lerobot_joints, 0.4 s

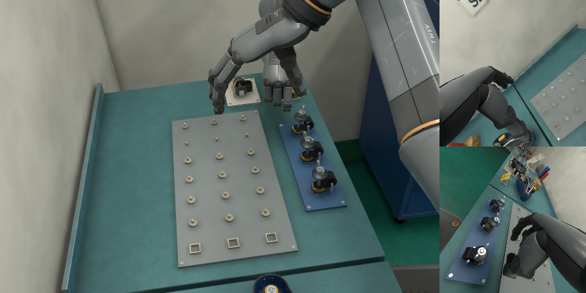R joints 32 84 -56 122 105 -42 -53, 432 -221 110, 0 1 -100, 13 99 1, 15, tips 18 24 107, 26 67 109, 6 44 75, -13 40 67. L joints 53 54 -40 137 49 -104 75, 497 91 369, 0 0 -100, -100 0 0, 96, tips 17 13 122, 29 -106 123, 6 -107 125, -18 -107 121. Torso joints 745. Camera 516 642 753, 7 -75 -66, -100 -1 -8
{"right_j1.pos": 32.0, "right_j2.pos": 84.2, "right_j3.pos": -56.0, "right_j4.pos": 121.9, "right_j5.pos": 104.9, "right_j6.pos": -42.3, "right_j7.pos": -53.5, "right_grip.pos": 16, "right_thumb_x.pos": 17.6, "right_thumb_y.pos": 23.7, "right_thumb_z.pos": 107.5, "right_index_x.pos": 25.8, "right_index_y.pos": 66.6, "right_index_z.pos": 108.8, "right_middle_x.pos": 5.6, "right_middle_y.pos": 43.8, "right_middle_z.pos": 75.4, "right_ring_x.pos": -13.1, "right_ring_y.pos": 40.4, "right_ring_z.pos": 67.2, "left_j1.pos": 52.7, "left_j2.pos": 54.1, "left_j3.pos": -40.4, "left_j4.pos": 136.7, "left_j5.pos": 48.8, "left_j6.pos": -103.6, "left_j7.pos": 74.6, "left_grip.pos": 100, "left_thumb_x.pos": 16.9, "left_thumb_y.pos": 12.7, "left_thumb_z.pos": 122.0, "left_index_x.pos": 29.1, "left_index_y.pos": -106.0, "left_index_z.pos": 123.5, "left_middle_x.pos": 5.6, "left_middle_y.pos": -106.9, "left_middle_z.pos": 124.6, "left_ring_x.pos": -18.0, "left_ring_y.pos": -107.0, "left_ring_z.pos": 121.0, "t1.pos": 745.3}

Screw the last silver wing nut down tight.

{"right_j1.pos": 30.2, "right_j2.pos": 85.2, "right_j3.pos": -56.0, "right_j4.pos": 121.8, "right_j5.pos": 105.9, "right_j6.pos": -41.4, "right_j7.pos": -56.0, "right_grip.pos": 0, "right_thumb_x.pos": 18.1, "right_thumb_y.pos": 31.5, "right_thumb_z.pos": 105.4, "right_index_x.pos": 25.1, "right_index_y.pos": 58.7, "right_index_z.pos": 105.6, "right_middle_x.pos": 5.6, "right_middle_y.pos": 43.8, "right_middle_z.pos": 73.4, "right_ring_x.pos": -13.1, "right_ring_y.pos": 40.4, "right_ring_z.pos": 65.2, "left_j1.pos": 52.7, "left_j2.pos": 54.1, "left_j3.pos": -40.5, "left_j4.pos": 136.8, "left_j5.pos": 48.7, "left_j6.pos": -103.7, "left_j7.pos": 74.6, "left_grip.pos": 100, "left_thumb_x.pos": 17.0, "left_thumb_y.pos": 12.7, "left_thumb_z.pos": 122.0, "left_index_x.pos": 29.1, "left_index_y.pos": -106.0, "left_index_z.pos": 123.5, "left_middle_x.pos": 5.6, "left_middle_y.pos": -106.9, "left_middle_z.pos": 124.6, "left_ring_x.pos": -18.0, "left_ring_y.pos": -107.0, "left_ring_z.pos": 121.0, "t1.pos": 745.4}
